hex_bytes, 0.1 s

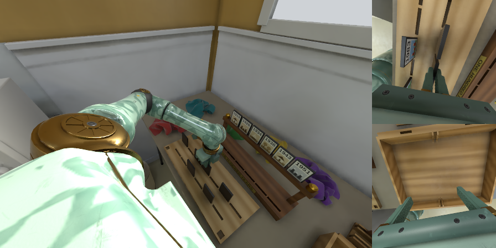R 450 425 -185, 1 100 0, 61 0 -79, 110. L 100 559 323, 0 100 0, 85 0 52, 7. Base. Camera 1407, 0 68 73, 100 0 0

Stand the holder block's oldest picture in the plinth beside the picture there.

80080080080080080000D7FE8077DF800800800FFF800800800
